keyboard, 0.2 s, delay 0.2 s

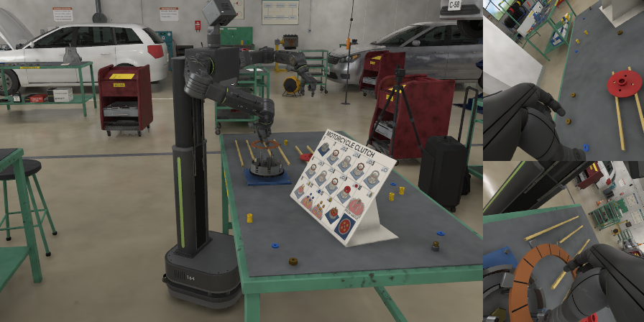R 103 510 1814, 25 96 8, -30 0 95, 47, tips 14 0 106, 13 82 106, 5 37 62, -8 34 56, -18 33 50. L 353 365 2267, 0 100 0, -65 0 76, 34, tips 13 -8 105, 13 -71 105, 5 -37 62, -8 -34 56, -18 -33 50. Base. Camera 1504, 0 31 95, 100 0 0

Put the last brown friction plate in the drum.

R> f2 s3 z33 index -1 0 0
